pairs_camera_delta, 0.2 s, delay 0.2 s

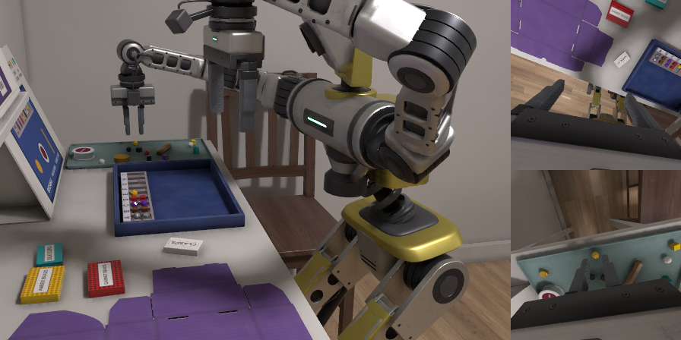R -327 -109 1539, -2 94 33, 96 -7 26, 24. L -36 -83 829, -2 94 33, -40 -31 86, 110. Base. Camera 456, 2 -94 -33

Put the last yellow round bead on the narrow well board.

R: position x=+0 y=+16 z=+5 rotation rx=+0.0 ry=+0.2 rz=+0.1 | L: position x=+0 y=+0 z=+0 | base forward=+0 left=+0 turn_left=+0.0
